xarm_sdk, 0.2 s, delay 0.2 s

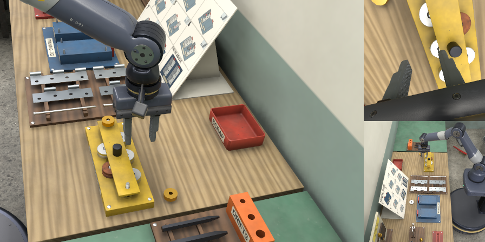R 559 -209 93, 0 -1 -100, -100 2 0, 42. Base. Camera 367 -879 719, 30 71 -64, 95 -31 10
arm.set_servo_cartesian([559.3, -209.1, 92.7, 179.9, -0.4, -91.3])
arm.set_gripper_position(326)
base.move(0.0, 0.0, 0.0)

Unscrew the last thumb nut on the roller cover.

arm.set_servo_cartesian([524.3, -125.1, 92.2, 180.0, -0.3, -137.8])
